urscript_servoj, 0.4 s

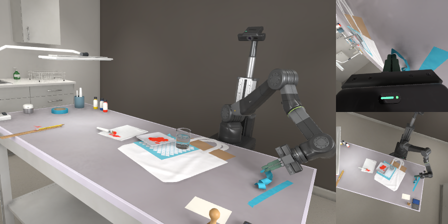R joints -55 61 63 -36 94 72, 517 330 36, 19 -75 -63, 21 66 -72, 2. Torso joints 453. Camera 1458 490 450, -79 -57 -23, -59 80 7
servoj([-0.9578, 1.0580, 1.1019, -0.6323, 1.6370, 1.2650])
rq_move(251)
set_torso([0.453])

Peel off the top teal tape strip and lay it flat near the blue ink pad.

servoj([-0.9250, 1.0738, 1.0613, -0.6006, 1.6906, 1.2981])
rq_move(255)
